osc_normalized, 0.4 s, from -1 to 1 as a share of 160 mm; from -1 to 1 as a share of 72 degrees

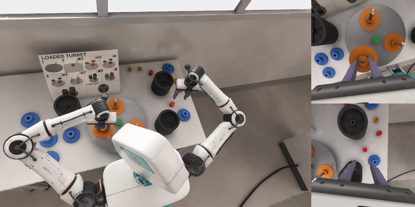R 441 -345 203, 0 0 -100, -25 -97 0, 57. L 356 125 179, 0 0 -100, -21 -98 0, 39. Base. Camera 32 146 1196, 35 -30 -89, -28 -94 20

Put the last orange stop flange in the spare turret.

[0.000, 0.000, 0.000, 0.000, 0.000, 0.000, 0.12, -0.009, -0.002, -0.146, 0.000, 0.000, 0.000, 1.00, 0.000, 0.000, 0.000]
